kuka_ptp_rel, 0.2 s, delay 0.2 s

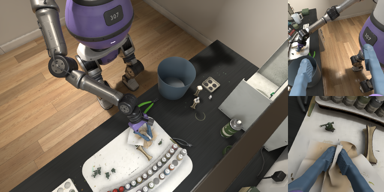R joints 53 22 -60 54 -145 45 32, 729 -244 20, 64 3 -77, 5 -100 0, 2. L joints 52 53 -19 111 -51 89 -31, 388 200 432, -14 -87 -46, -99 10 13, 100. Torso joints 238. Camera 899 -431 862, -37 33 -87, 65 76 1

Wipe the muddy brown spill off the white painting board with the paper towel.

R: PTP_REL {A1 0.00, A2 -1.20, A3 -0.24, A4 0.12, A5 -1.34, A6 0.74, A7 1.42}
R: GRIP(3.2)
L: PTP_REL {A1 0.00, A2 -0.03, A3 -0.03, A4 -0.08, A5 -0.02, A6 0.03, A7 -0.04}
